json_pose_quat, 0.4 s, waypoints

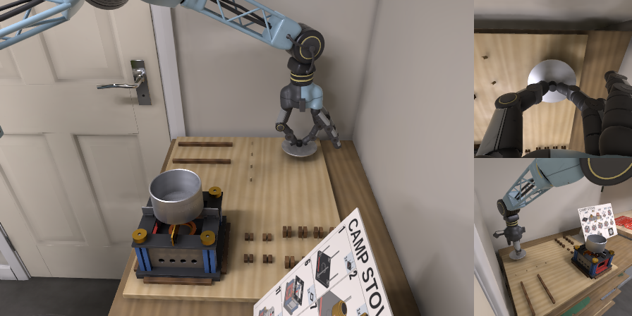R 882 383 72, 5 -1 -100, 98 -17 5, 12, tips 0 -19 175, 30 102 173, 0 16 177, -30 103 173. Base. Camera 646 -483 634, 5 81 -58, 100 -7 -2
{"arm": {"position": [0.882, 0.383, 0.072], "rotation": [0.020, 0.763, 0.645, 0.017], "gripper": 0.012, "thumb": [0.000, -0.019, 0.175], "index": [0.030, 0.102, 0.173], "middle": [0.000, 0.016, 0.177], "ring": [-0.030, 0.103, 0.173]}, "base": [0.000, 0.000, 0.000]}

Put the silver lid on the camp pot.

{"arm": {"position": [0.821, 0.321, 0.118], "rotation": [0.020, 0.763, 0.646, 0.016], "gripper": 0.000, "thumb": [0.000, -0.012, 0.173], "index": [0.030, 0.099, 0.175], "middle": [0.000, 0.005, 0.173], "ring": [-0.030, 0.099, 0.175]}, "base": [0.000, 0.000, -0.001]}
